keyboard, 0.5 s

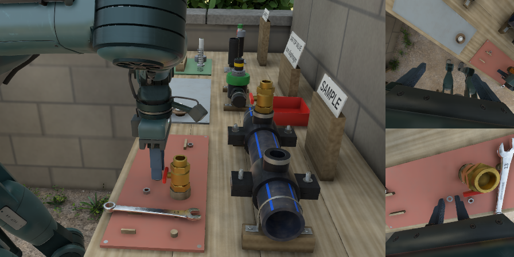R -66 389 638, 1 100 0, -5 0 -100, 25. L -122 150 989, 0 100 0, 30 0 -95, 110. Base. Camera 413, 0 42 91, 100 -1 0

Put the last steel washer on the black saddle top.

R> a1 f12
